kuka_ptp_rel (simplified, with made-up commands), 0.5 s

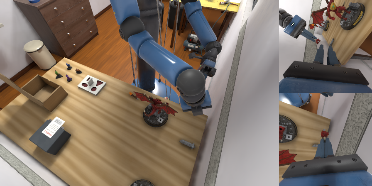R joints -16 19 78 21 -88 34, 545 -1 179, 4 38 -92, 29 88 38, 4. L joints 4 -21 92 85 -45 -2, 425 79 159, 69 -67 -29, -31 9 -95, 17. Torso joints 830. Base. Camera 727 -276 687, -55 13 -83, 28 96 -4

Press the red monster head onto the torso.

R: GRIP(0.0)
L: PTP_REL {A1 -4.91, A2 1.79, A3 -5.95, A4 17.39, A5 5.79, A6 16.60}
